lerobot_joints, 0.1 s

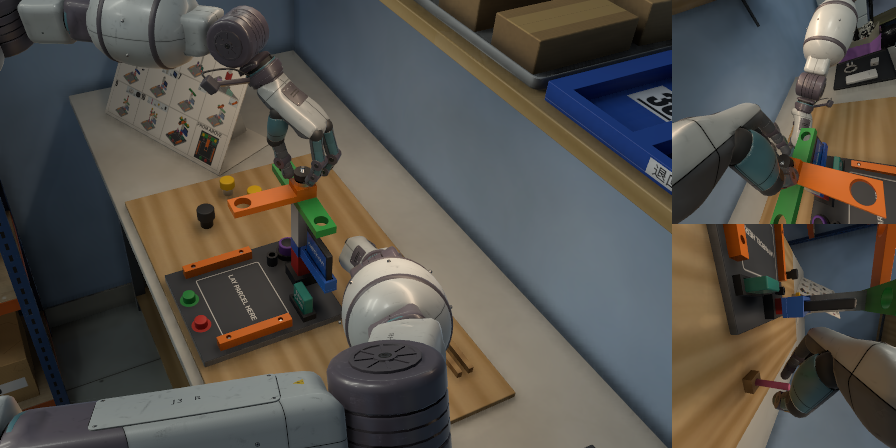R joints 118 20 -121 88 65 -2 -31, 826 148 90, 72 25 -65, -32 95 1, 13, tips 22 35 154, 23 81 155, 8 54 93. L joints 126 66 -98 109 102 -53 -9, 695 244 292, 4 -3 -100, -63 77 -5, 23, tips 27 -33 153, 30 -77 154, 4 -75 155. Torso joints 482. Base. Camera 268 -699 1057, 35 67 -65, 90 -44 3
{"right_j1.pos": 117.6, "right_j2.pos": 20.3, "right_j3.pos": -120.7, "right_j4.pos": 88.0, "right_j5.pos": 65.1, "right_j6.pos": -2.2, "right_j7.pos": -30.6, "right_grip.pos": 11, "right_thumb_x.pos": 21.7, "right_thumb_y.pos": 34.7, "right_thumb_z.pos": 153.5, "right_index_x.pos": 23.4, "right_index_y.pos": 81.3, "right_index_z.pos": 154.7, "right_middle_x.pos": 8.2, "right_middle_y.pos": 54.0, "right_middle_z.pos": 93.2, "left_j1.pos": 126.1, "left_j2.pos": 65.5, "left_j3.pos": -97.8, "left_j4.pos": 109.3, "left_j5.pos": 101.9, "left_j6.pos": -52.8, "left_j7.pos": -9.0, "left_grip.pos": 19, "left_thumb_x.pos": 27.1, "left_thumb_y.pos": -32.5, "left_thumb_z.pos": 153.0, "left_index_x.pos": 30.2, "left_index_y.pos": -76.5, "left_index_z.pos": 154.5, "left_middle_x.pos": 3.9, "left_middle_y.pos": -74.8, "left_middle_z.pos": 154.6, "t1.pos": 481.8, "forward.pos": 0.0, "left.pos": 0.0, "turn_left.pos": 0.0}

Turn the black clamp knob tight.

{"right_j1.pos": 115.3, "right_j2.pos": 20.6, "right_j3.pos": -119.5, "right_j4.pos": 87.2, "right_j5.pos": 63.7, "right_j6.pos": -2.6, "right_j7.pos": -31.2, "right_grip.pos": 4, "right_thumb_x.pos": 21.6, "right_thumb_y.pos": 40.2, "right_thumb_z.pos": 153.5, "right_index_x.pos": 23.4, "right_index_y.pos": 77.3, "right_index_z.pos": 154.7, "right_middle_x.pos": 8.1, "right_middle_y.pos": 54.0, "right_middle_z.pos": 93.2, "left_j1.pos": 126.1, "left_j2.pos": 65.5, "left_j3.pos": -97.8, "left_j4.pos": 109.2, "left_j5.pos": 102.0, "left_j6.pos": -52.8, "left_j7.pos": -9.2, "left_grip.pos": 24, "left_thumb_x.pos": 26.0, "left_thumb_y.pos": -28.5, "left_thumb_z.pos": 153.0, "left_index_x.pos": 30.2, "left_index_y.pos": -80.5, "left_index_z.pos": 154.5, "left_middle_x.pos": 3.9, "left_middle_y.pos": -79.9, "left_middle_z.pos": 154.6, "t1.pos": 481.8, "forward.pos": 0.1, "left.pos": 0.1, "turn_left.pos": 0.0}
